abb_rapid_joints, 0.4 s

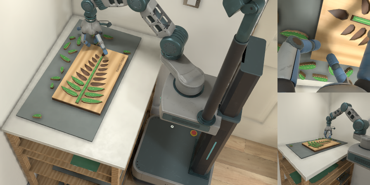R joints 40 -32 40 83 -6 59 -60, 632 -139 76, -4 6 -100, 53 85 4, 25, tips 0 -22 158, 124 0 138, 0 22 158, -124 0 138. Torso joints 595. Base. Camera 91 1109 1491, 11 -58 -81, -95 -29 8
MoveAbsJ [39.7,-32.4,40.4,83.0,-6.5,59.0,-59.9], vmax, fine, tool0;
g_MoveTo 24.8;
Set_thumb [0.0,-22.1,157.5];
Set_index [124.1,0.0,138.0];
Set_middle [0.0,21.6,157.6];
Set_ring [-124.2,0.0,138.0];
Set_torso [595.5];
Set_base [0.0,0.0,0.0];

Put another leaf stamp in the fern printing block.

MoveAbsJ [35.6,-17.6,47.0,71.5,-10.5,63.8,-29.1], vmax, fine, tool0;
Set_thumb [0.0,-22.3,157.6];
Set_index [123.7,0.0,138.6];
Set_middle [0.0,21.4,157.0];
Set_ring [-123.8,0.0,138.5];
